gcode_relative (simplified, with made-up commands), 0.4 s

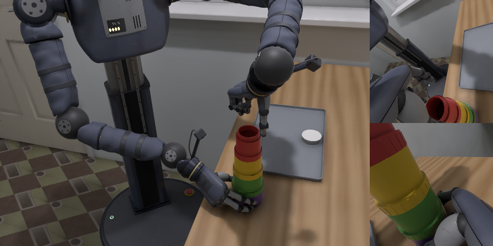R 538 175 22, 14 84 -53, 99 -16 0, 74, tips 15 1 125, 24 90 126, 7 91 125, -10 43 56, -22 42 51. L 530 196 256, 1 0 -100, 100 -2 1, 81, tips 15 1 125, 24 -95 126, 6 -94 126, -10 -40 66, -21 -39 59. Base. Camera 1180 -167 792, -78 23 -59, 34 94 -8

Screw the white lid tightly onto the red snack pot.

T1 G91 G1 X0.0 Y0.0 Z0.0 A0.0 B0.0 C0.0 S59.7
T2 G91 G1 X-34.6 Y74.2 Z-44.3 A-0.1 B0.4 C33.6 S84.0
T2 M100 (thumb) -0.7 1.6 0.1
T2 M100 (index) 0.0 -1.2 0.0
T2 M100 (middle) 0.0 -1.4 0.1
